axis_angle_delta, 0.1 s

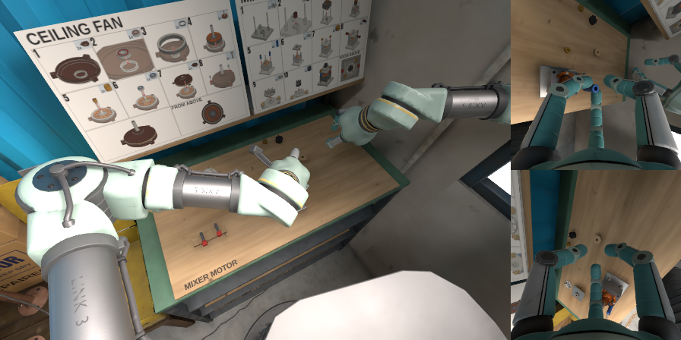R 583 -187 196, 52 3 -85, -85 2 -52, 31, tips 0 -24 147, 21 12 147, -20 12 146. L 494 -21 202, 62 -40 -67, 57 -36 74, 18, tips 0 22 147, 13 -7 148, -13 -6 148. Base. Camera 186 145 683, 56 -13 -82, -24 -97 -1

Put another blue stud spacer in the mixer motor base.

right position: 0.0 0.0 0.0; thumb: 0.0 0.0 0.0; index: -0.1 0.0 0.0; middle: 0.0 0.0 0.0
left position: 2.0 -1.7 -1.7; rotation: 0.02 0.03 1.00 2.0; gripper: 0.3; thumb: 0.0 0.1 0.0; index: -0.4 0.1 -0.1; middle: 0.4 0.1 -0.2
base: 0.0 0.0 0.0
